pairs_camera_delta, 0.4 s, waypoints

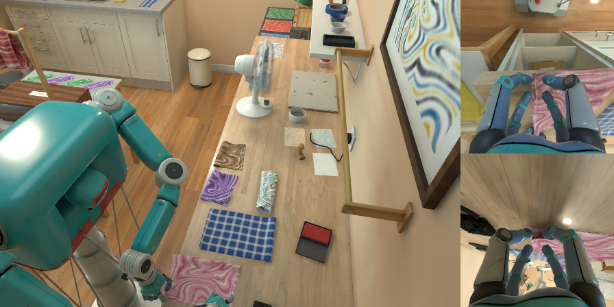R -19 486 1049, 26 24 94, -62 -70 35, 26, tips 0 -20 123, 20 0 123, 0 20 123, -20 0 123. L -228 459 1083, 19 69 70, -55 -52 66, 27, tips 0 20 123, 20 0 123, 0 -20 123, -20 0 123. Base. Camera 2011, -1 -73 -69

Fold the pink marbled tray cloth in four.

R: position x=-2 y=-10 z=-22 rotation rx=-4.4 ry=-0.3 rz=+1.2 grip=+5 thumb thumb_x=+0 thumb_y=-2 thumb_z=+0 index index_x=+2 index_y=+0 index_z=+0 middle middle_x=+0 middle_y=+2 middle_z=+0 ring ring_x=-2 ring_y=+0 ring_z=+0 | L: position x=-1 y=-14 z=-19 rotation rx=-5.0 ry=+0.0 rz=+1.4 grip=+5 thumb thumb_x=+0 thumb_y=+2 thumb_z=+0 index index_x=+2 index_y=+0 index_z=+0 middle middle_x=+0 middle_y=-3 middle_z=+0 ring ring_x=-2 ring_y=+0 ring_z=+0 | base forward=+0 left=+0 turn_left=+0.0
